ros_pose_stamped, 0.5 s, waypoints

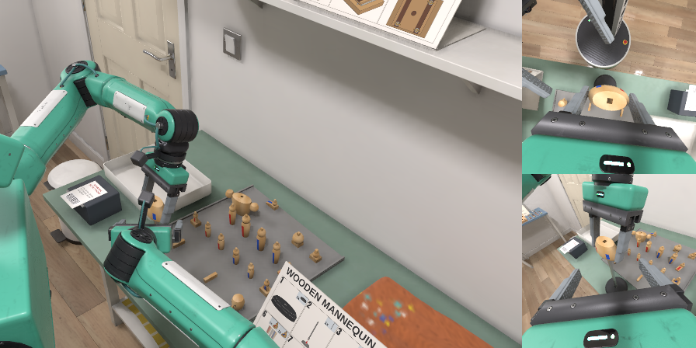R 364 142 1079, 32 82 -47, 93 -36 0, 110. L 389 216 1060, -32 -11 -94, -33 94 1, 74. Base. Camera 247 -639 1795, 34 73 -60, 92 -39 5
right_pose: {position: {x: 0.3636, y: 0.1423, z: 1.0788}, orientation: {x: -0.706, y: -0.485, z: -0.425, w: 0.292}}
right_gripper: {position: 0.1100}
left_pose: {position: {x: 0.3886, y: 0.2157, z: 1.0595}, orientation: {x: 0.164, y: -0.971, z: 0.026, w: 0.172}}
left_gripper: {position: 0.0744}
base: {forward: 0.0000, left: 0.0000, turn_left: 0.000}

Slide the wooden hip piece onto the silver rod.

right_pose: {position: {x: 0.3634, y: 0.1421, z: 1.0786}, orientation: {x: -0.705, y: -0.487, z: -0.426, w: 0.289}}
left_pose: {position: {x: 0.3887, y: 0.2158, z: 1.0565}, orientation: {x: 0.164, y: -0.971, z: 0.025, w: 0.172}}
left_gripper: {position: 0.0645}
base: {forward: -0.0001, left: -0.0003, turn_left: 0.000}
